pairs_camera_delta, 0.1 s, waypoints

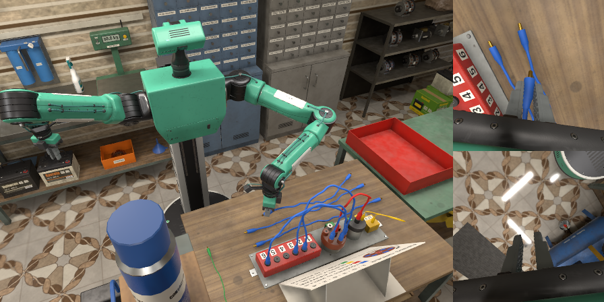R -786 25 1377, 4 76 65, 99 8 -15, 17. L 170 251 1237, 0 76 65, 18 -64 75, 15. Base. Camera 1128, -3 -76 -65

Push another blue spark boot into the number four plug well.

R: position x=+0 y=+0 z=+0 grip=+1 | L: position x=+15 y=+13 z=-37 rotation rx=-3.0 ry=+13.6 rz=-4.9 grip=-15 | base forward=+0 left=-1 turn_left=+0.0
